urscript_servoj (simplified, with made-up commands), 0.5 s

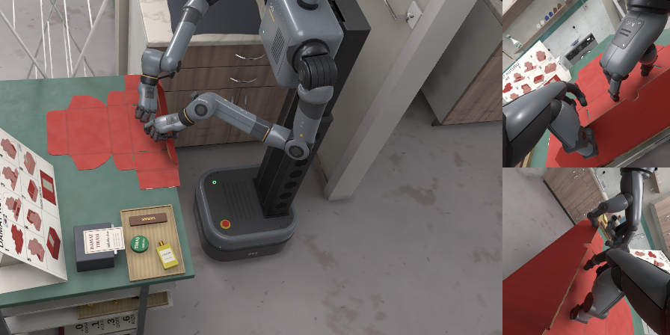R joints 37 43 -67 98 60 -33 -40, 533 -29 20, 32 3 -95, 2 100 4, 52, tips 16 1 123, 28 95 125, 6 44 75, -13 40 66. L joints -7 13 -36 110 -21 -60 41, 491 92 57, 14 -2 -99, -99 3 -14, 27, tips 17 -16 107, 27 -77 109, 6 -44 75, -13 -40 67. Torso joints 800. Base. Camera 783 1263 1580, -31 -52 -79, -95 25 20
right: servoj([0.6397, 0.7465, -1.1646, 1.7024, 1.0457, -0.5783, -0.6913])
right: rq_move(116)
right: set_thumb([0.016, 0.001, 0.123])
right: set_index([0.028, 0.095, 0.125])
right: set_middle([0.006, 0.044, 0.075])
right: set_ring([-0.013, 0.040, 0.066])
left: servoj([-0.1226, 0.2246, -0.6344, 1.9153, -0.3605, -1.0437, 0.7132])
left: rq_move(182)
left: set_thumb([0.017, -0.016, 0.107])
left: set_index([0.027, -0.077, 0.109])
left: set_middle([0.006, -0.044, 0.075])
left: set_ring([-0.013, -0.040, 0.067])
set_torso([0.800])
set_base([0.000, 0.000, 0.0000])

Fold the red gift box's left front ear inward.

right: servoj([0.6408, 0.7326, -1.1791, 1.6662, 1.0805, -0.5640, -0.7298])
right: rq_move(205)
right: set_thumb([0.017, 0.025, 0.124])
right: set_index([0.026, 0.072, 0.126])
right: set_middle([0.006, 0.044, 0.071])
right: set_ring([-0.013, 0.040, 0.063])
left: servoj([-0.1120, 0.2362, -0.6206, 1.9895, -0.3245, -1.1124, 0.6761])
left: rq_move(180)
set_torso([0.799])
set_base([0.000, 0.000, 0.0004])
